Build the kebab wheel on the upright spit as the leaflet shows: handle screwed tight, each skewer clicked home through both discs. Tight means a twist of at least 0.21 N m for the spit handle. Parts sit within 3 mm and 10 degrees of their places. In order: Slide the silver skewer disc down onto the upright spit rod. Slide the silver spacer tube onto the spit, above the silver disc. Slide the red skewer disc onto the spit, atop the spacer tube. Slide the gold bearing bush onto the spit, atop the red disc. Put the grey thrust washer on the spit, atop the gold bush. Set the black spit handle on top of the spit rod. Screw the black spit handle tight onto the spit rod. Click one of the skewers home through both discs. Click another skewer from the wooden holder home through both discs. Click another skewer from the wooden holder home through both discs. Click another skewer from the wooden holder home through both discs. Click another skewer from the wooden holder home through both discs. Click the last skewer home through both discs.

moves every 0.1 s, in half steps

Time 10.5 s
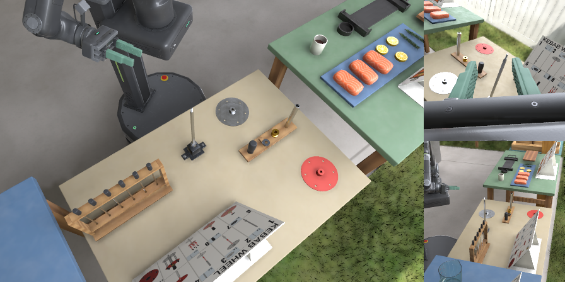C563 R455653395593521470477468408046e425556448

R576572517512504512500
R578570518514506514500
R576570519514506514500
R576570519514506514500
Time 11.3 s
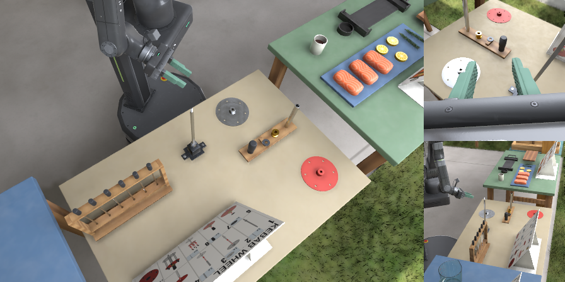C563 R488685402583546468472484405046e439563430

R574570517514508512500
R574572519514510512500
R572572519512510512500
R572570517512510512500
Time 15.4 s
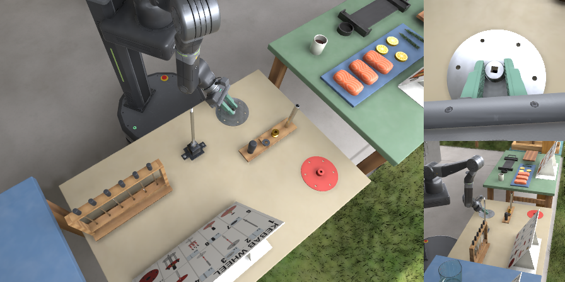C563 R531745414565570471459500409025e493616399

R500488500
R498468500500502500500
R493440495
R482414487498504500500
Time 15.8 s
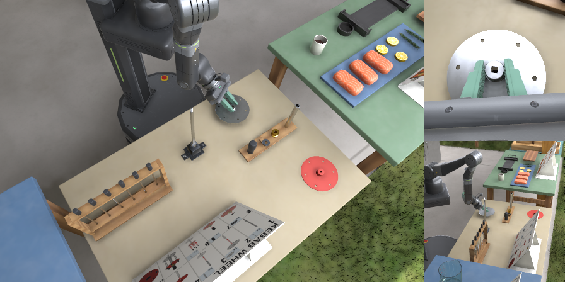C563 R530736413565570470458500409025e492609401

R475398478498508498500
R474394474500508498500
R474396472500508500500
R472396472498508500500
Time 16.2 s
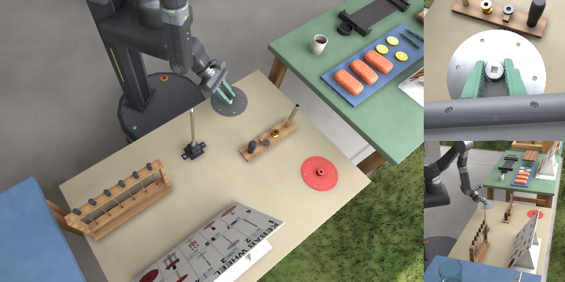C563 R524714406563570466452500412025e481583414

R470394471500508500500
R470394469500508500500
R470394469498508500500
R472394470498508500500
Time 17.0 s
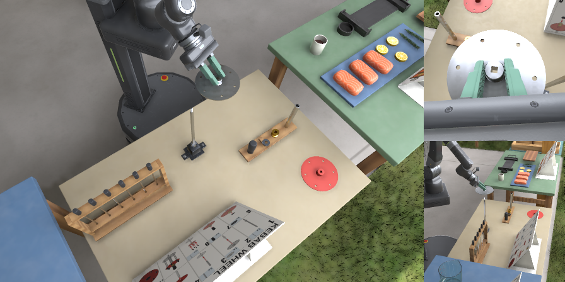C563 R511669393559570459443500418025e463548461

R476414472500508500500
R481434477500508500500
R488462484498506500500
R495490493
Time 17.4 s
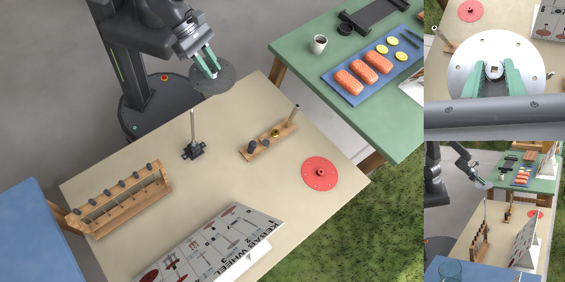C563 R507658388557570456439499421025e458545473

R498506498
hold
hold
hold
R490496488500502500500
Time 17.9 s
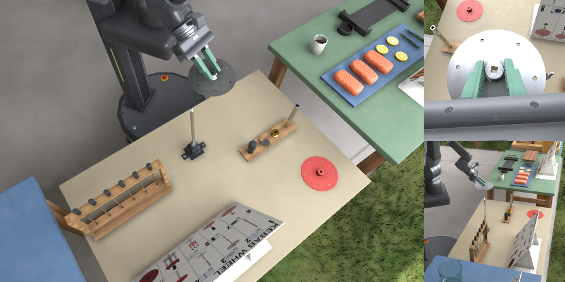C563 R507659388557570456439499421025e458545472

R478494472500504500500
R466494455
R458496443
R453504438
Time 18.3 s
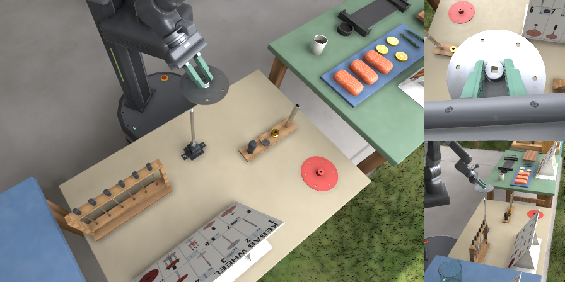C563 R500658378556570455438500422025e458546466

R454512441
R466522455
R480530473
R489528490
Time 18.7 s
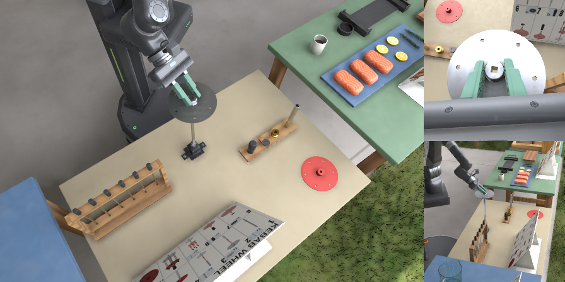C563 R493664368556570455438500422025e457550454

R496522499
R499512504
hold
hold
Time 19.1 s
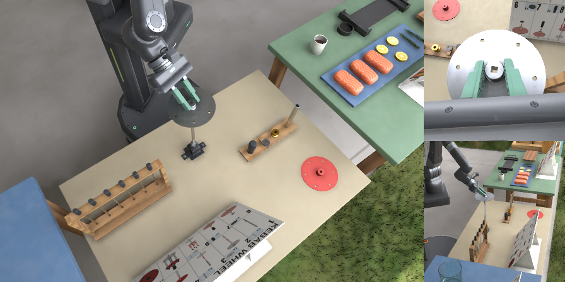C563 R492667367556570455438499422025e457551451

hold
R500506502
R500516502500498498500
R500520502
R500520502
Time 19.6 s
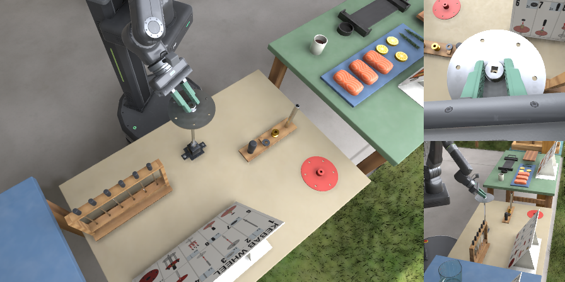C563 R492671367557570456438500421025e457552448

R499520504
R499520504
R500526502
R500534502
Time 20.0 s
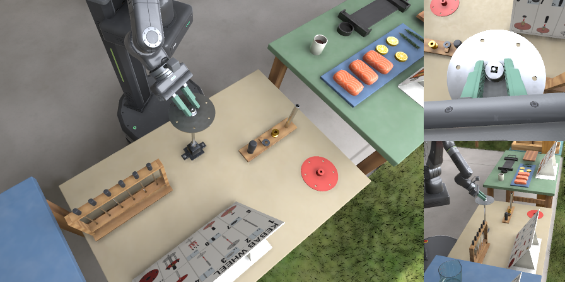C563 R492676367556570456438500421025e457555443

R500554502
R500572502
R500584502
R497588504
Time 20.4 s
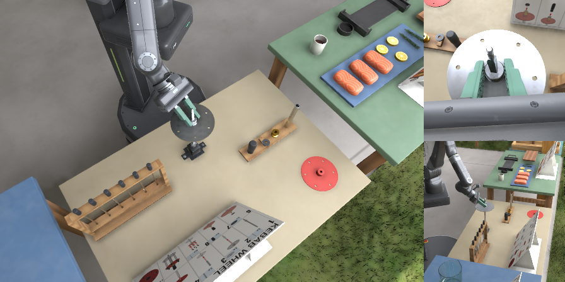C563 R492692367556570456438500421025e457563429

R497588504
R499588504
R500588502
R500586502
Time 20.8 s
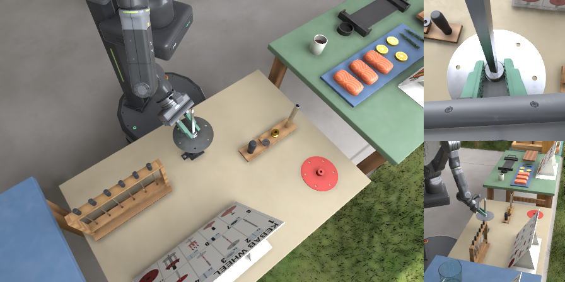C563 R492712367556570456438500421025e455578411

R499572504
R499556504
R499538504
R500524502
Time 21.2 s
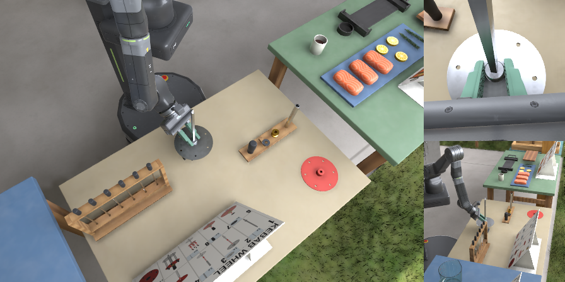C563 R492726367556570456438500421025e454591402

R498510502
hold
hold
hold
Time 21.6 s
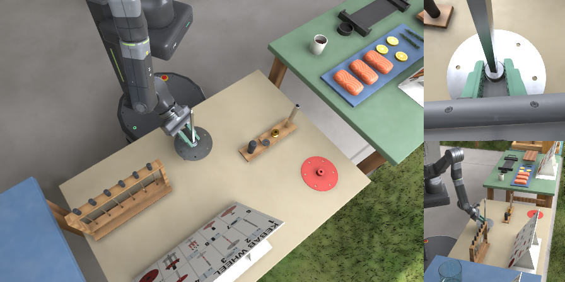C563 R492728367557570456438500421025e454592401

R502500502500500500521
hold
hold
hold
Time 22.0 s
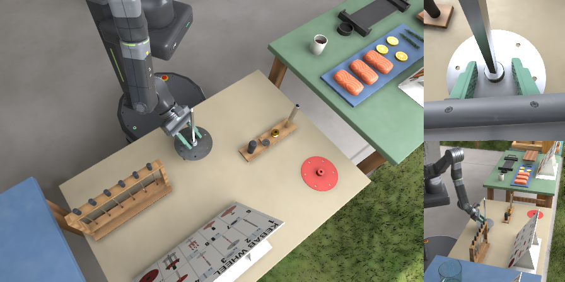C563 R492728367557570456438501421046e454593401

hold
hold
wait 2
R488484510
R475468520
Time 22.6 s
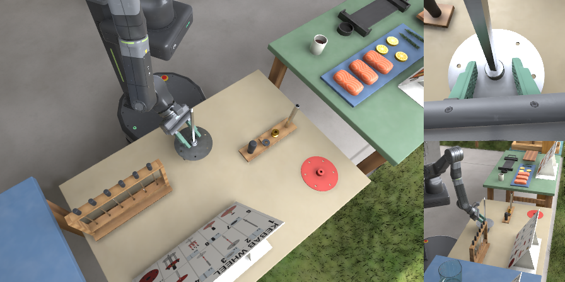C563 R490726369557570456438500421046e453591401

R465448533500502502500
R465432545
R486426553500498500500
R513430550500492500500
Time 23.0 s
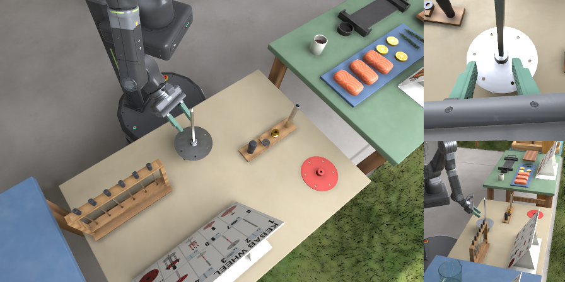C563 R486711378556570456439500421046e449578412

R550440546502484502500
R579452542502476502500
R598464535502472502500
R605474528502470502500
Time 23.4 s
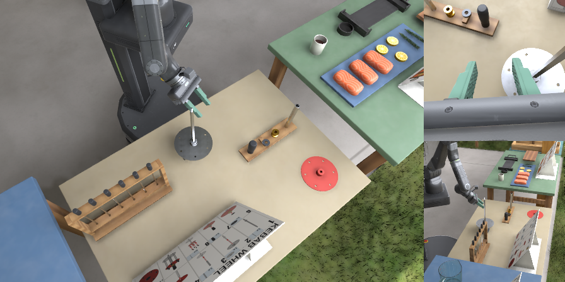C563 R503702386562572468454500411046e461567424

R608482524502470502500
R606488520502472502500
R607490518500474502500
R607492516500474502500
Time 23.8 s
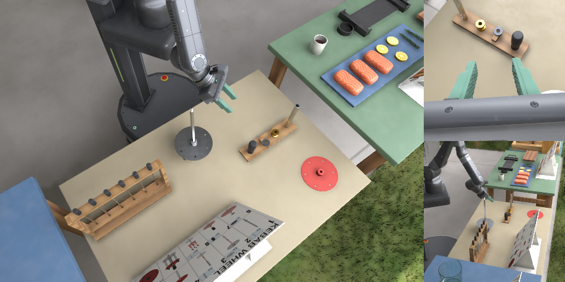C563 R527699390566573482474500404046e476566429

R607494514500476502500
R607496514502478502500
R607496514502478502500
R605496514500478502500
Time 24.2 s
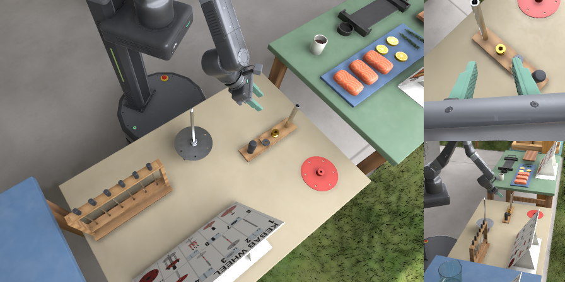C563 R551699393566574494491500400046e491569433

R605496514500480502500
R605496514500482502500
R601498513498484500500
R595500512498486500500
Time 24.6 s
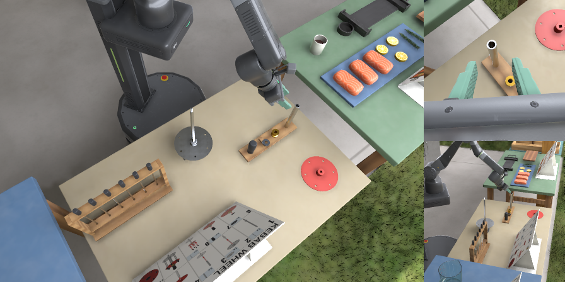C563 R574699396566575503505500400046e503575436

R577502510500488500500
R557506509500492500500
R532512505500496500500
R512516502
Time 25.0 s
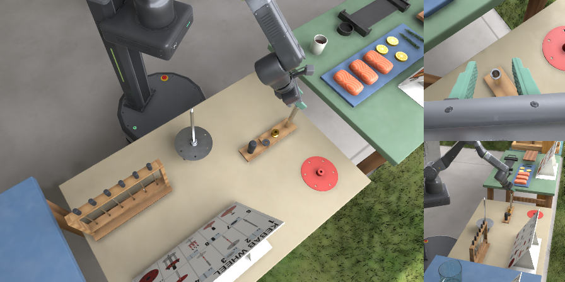C563 R585701397565576507510500401046e511580437

R502510500
hold
hold
R497516504
R497534504
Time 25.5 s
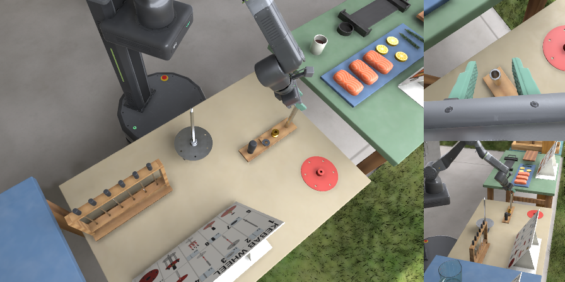C563 R585703397565576507510500401046e512582436

R500548502
R500552502
R498548502
R498536502
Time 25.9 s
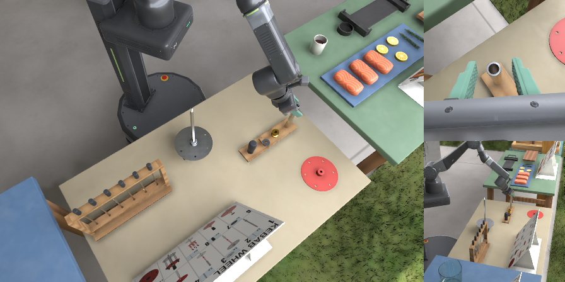C563 R586715397565576507510500401046e516590432

R498524502
R498518502
R500508502
hold
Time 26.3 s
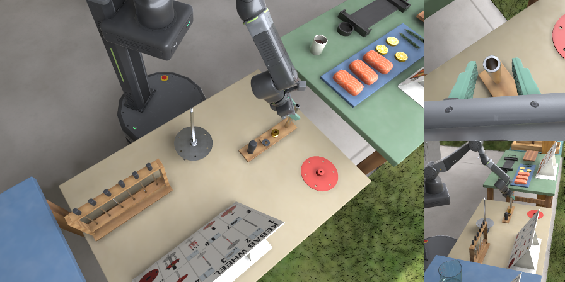C563 R585719397565576507510500401046e517593430

hold
hold
R498498502498498500460
R498498502498498500460
R500498502500500500460
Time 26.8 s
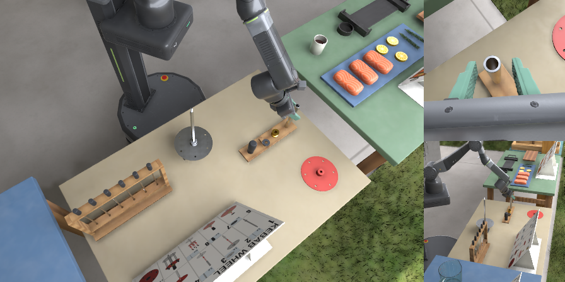C563 R585719397565576507511499401046e517593430

hold
hold
R498498502500500500473
hold
hold
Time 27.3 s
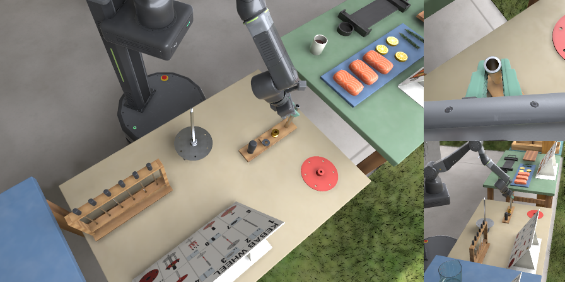C563 R585719397565576507511500401017e517593430

R500488502
R500470502
R498444502
R494420501
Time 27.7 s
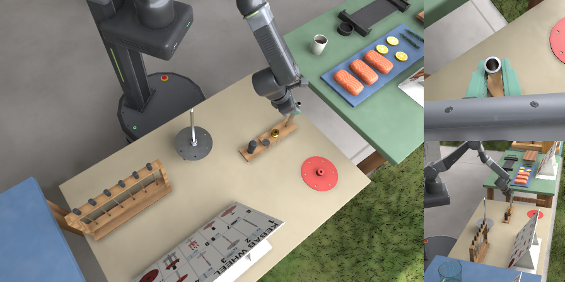C563 R585713397565576507511500401017e515588432

R482408499500502500500
R467406493500506500500
R453410487500508500500
R442416483500510500500
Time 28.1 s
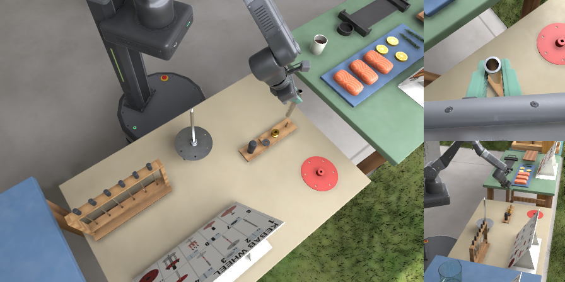C563 R579693395565576505507500400017e505574439

R432422482500512500500
R426428481500512500500
R424432479500514500500
R422436478500514500500
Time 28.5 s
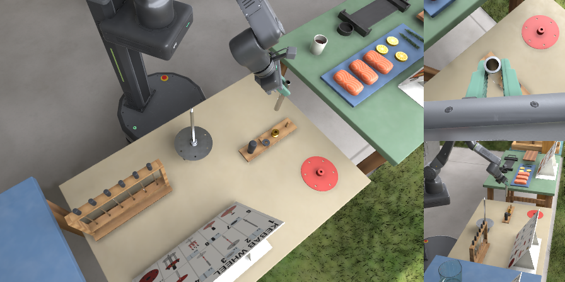C563 R563677390565576498497500400017e491563445

R418438478500516500500
R417440475500516500500
R415442475500516500500
R415444475500518500500
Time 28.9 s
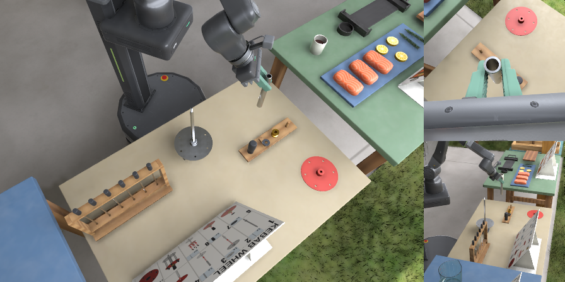C563 R545664384565576490485501401017e478555451

R415446475500520500500
R413448475498520500500
R411448475498520502500
R411448475500520502500
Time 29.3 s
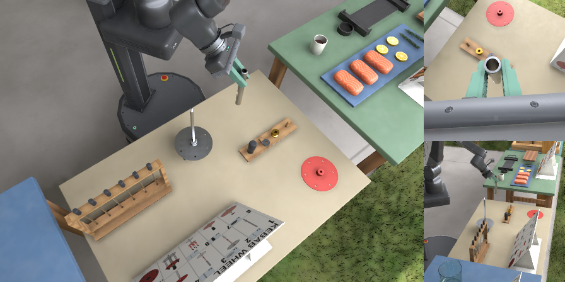C563 R526653378563575480470500405017e466549459

R413450475500520500500
R411452475500520500500
R411458475500520500500
R413464475500520500500
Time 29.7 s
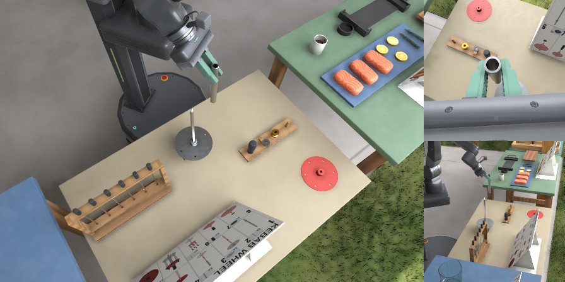C563 R508644373559576472458500409017e459546466

R424476479500518500500
R442492483500516502500
R465508489500510502500
R484520496
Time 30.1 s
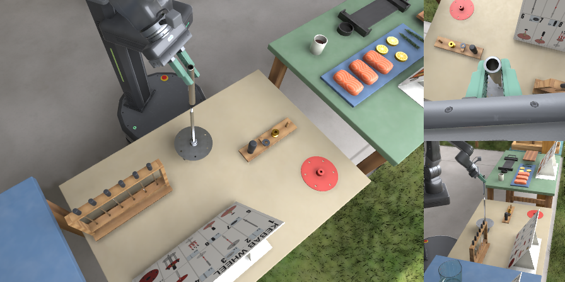C563 R493641368555576465446500416017e456546468

R496520501
hold
hold
hold
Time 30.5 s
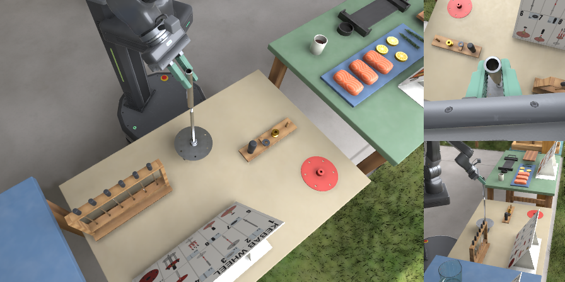C563 R492643367555576465446500416017e456546466

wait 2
R502498502
hold
R502500502
hold
R502498502
hold
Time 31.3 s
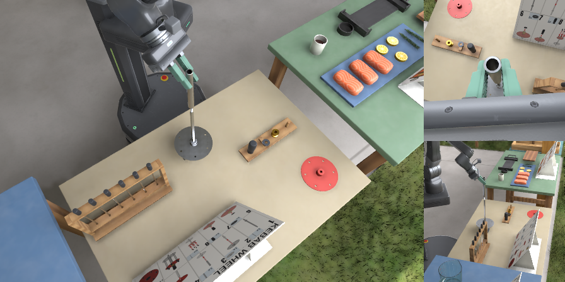C563 R492643367555576465446500416017e456546466

R502500502
R502506500
R502514502
R502518502
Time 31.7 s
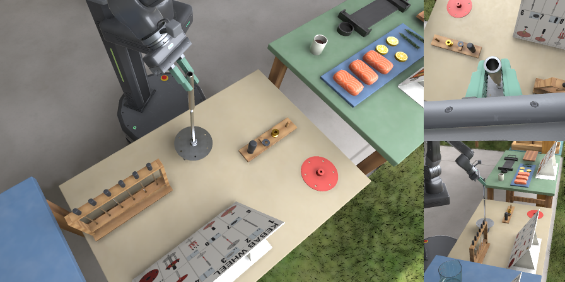C563 R493646367555576465446500416017e456547465

R500520502
R499522504
R499522504
R500526502
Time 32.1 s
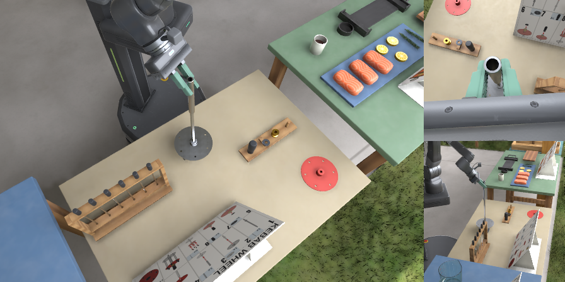C563 R493651367555576465446500416017e457547462

R500542502
R500562502
R499578504498500498500
R499586504
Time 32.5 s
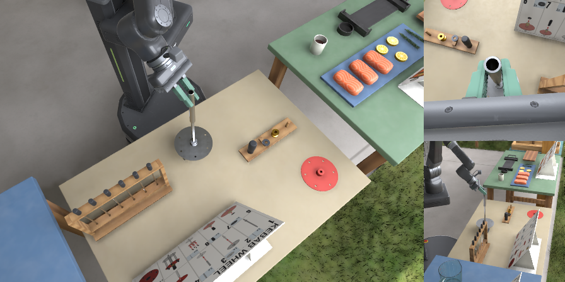C563 R493664367555575465446500416017e458551452

R500590502
R502590502
R499588504
R499584504
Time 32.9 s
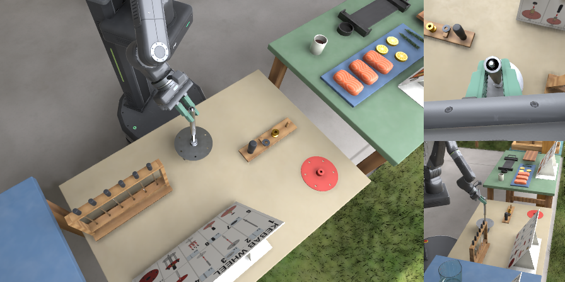C563 R492687367555575464446500416017e459558436

R500574502
R500558502
R500538502
R500524502
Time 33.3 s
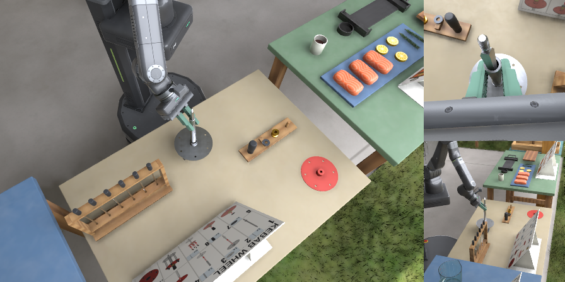C563 R492698367555575465446500416017e460566425

hold
R500502502
hold
hold
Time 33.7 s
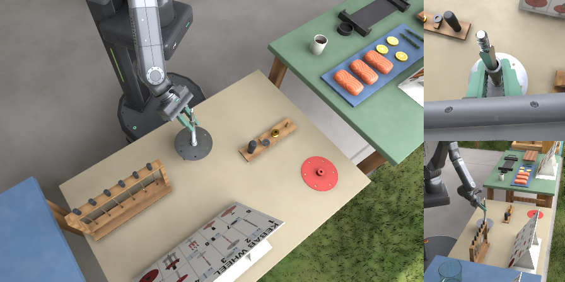C563 R492699367555575464446500416017e460567424

R502500502500500500529
hold
hold
hold
hold
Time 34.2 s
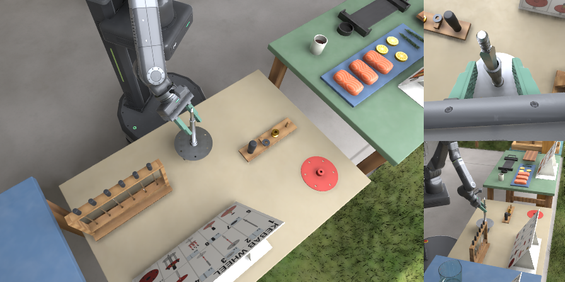C563 R493700367555575465446500416046e460567424

hold
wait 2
R489484508
R477466519500502500500
R465444531500506500500
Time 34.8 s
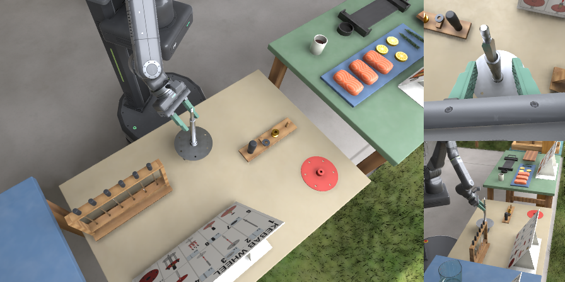C563 R489695370555575464445500417046e458564427

R460432540500508500500
R473432548
R496442554
R530460557500494502500
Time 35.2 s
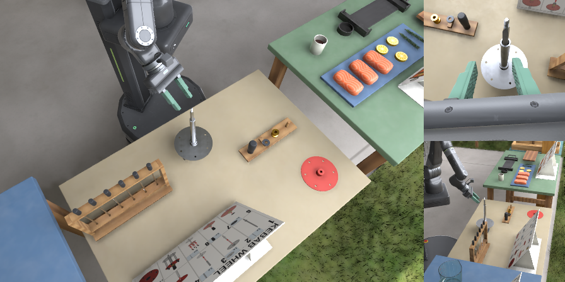C563 R485682379554575462442500418046e455554445

R560482558500488502500
R581502553500482500500
R594516546500480500500
R597526543502480500500
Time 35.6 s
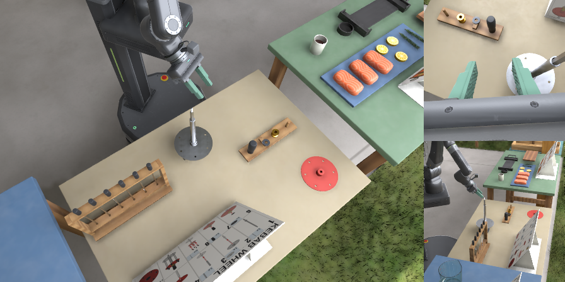C563 R504682391558576470454500411046e462552450

R600530537502480500500
R599532529500484500500
R599534525500486500500
R599536517500486500500
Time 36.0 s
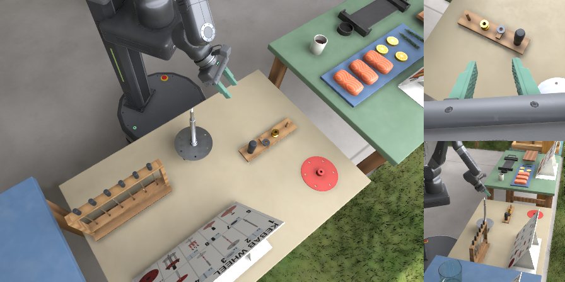C563 R526690397560576477465500406046e474557445

R600536509500488500500
R599536499500492500500
R598536490500494500500
R596536482
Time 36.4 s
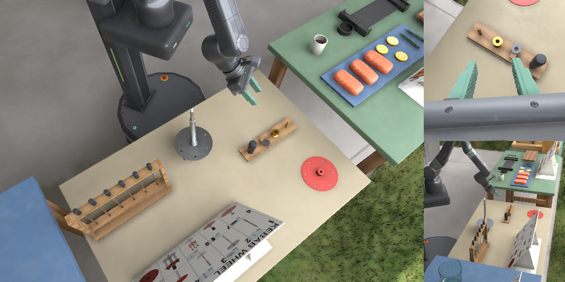C563 R548698396561577481471500404046e490565440

R593536473
R590536463500502500500
R588534454500504500500
R583532448500506500500
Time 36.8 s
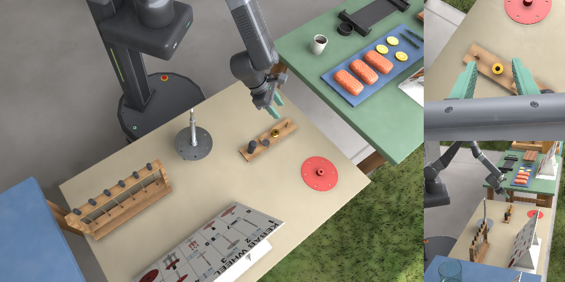C563 R568707387561577481469500405046e505576435

R579532443498508500500
R576532437498508500500
R573532430500510500500
R571532428500510500500
